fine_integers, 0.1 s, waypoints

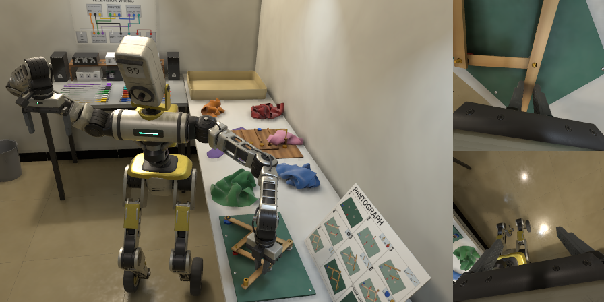R 331 -269 421, 0 0 -100, 0 -100 0, 110. L 523 447 48, 0 1 -100, 63 78 1, 19. Base. Camera 1383 307 999, -86 0 -51, -3 100 5
33143,-26888,42125,31415,5,-4,11000,52268,44693,4752,10524,29600,113,1898,0,0,0

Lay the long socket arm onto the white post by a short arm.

33134,-26888,42128,31416,4,-4,11000,52272,44686,4425,10364,29622,-41,0,0,-1,-5
